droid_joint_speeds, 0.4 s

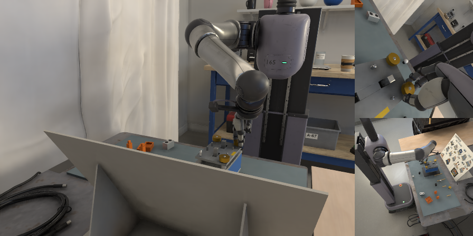R joints 93 15 64 72 124 98 35, 440 -42 866, -1 -1 -100, -96 -27 1, 14, tips 9 26 104, 22 53 105, 3 51 104, -8 36 47. Torso joints 776. Base. Camera 1099 101 1146, -85 -43 -31, -45 89 0

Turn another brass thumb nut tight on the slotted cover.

[-0.01, 0.10, 0.02, 0.03, 0.10, -0.11, 0.23, 1.00, 0.000, 0.000, 0.000, -0.002, -0.004, 0.000, 0.001, 0.002, 0.003, 0.000, 0.000, 0.000, 0.000, 0.000, 0.000, 0.000]
